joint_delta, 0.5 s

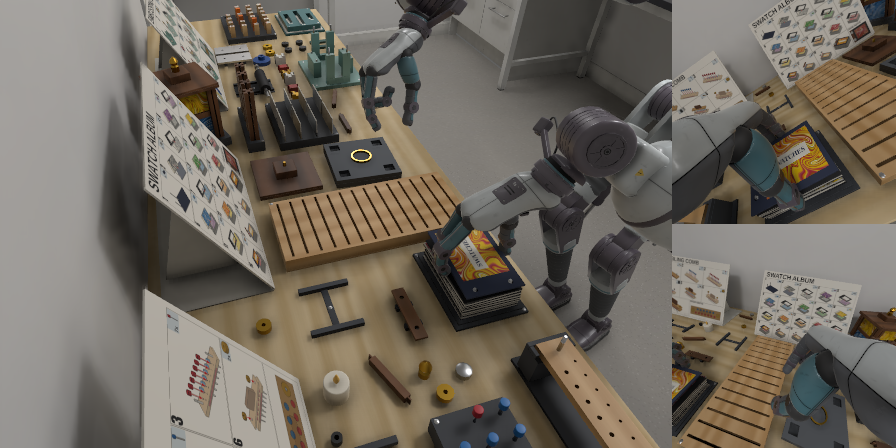R joints 103 51 -73 114 52 -66 84, 776 -104 173, 8 42 -91, 98 -18 0, 27, tips 21 25 153, 22 91 155, 9 54 93. L joints 68 36 -30 107 38 -83 27, 790 196 75, 2 -5 -100, -98 18 -3, 100, tips 21 3 154, 30 -117 155, 6 -117 155. Torso joints 410. Base. Camera 1245 590 650, -33 -66 -67, -89 45 -1

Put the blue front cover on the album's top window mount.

R500500500500500500500501t500500500i500499500m500500500 L496500499500497503501486t500478502i500516501m500508500 B500500500
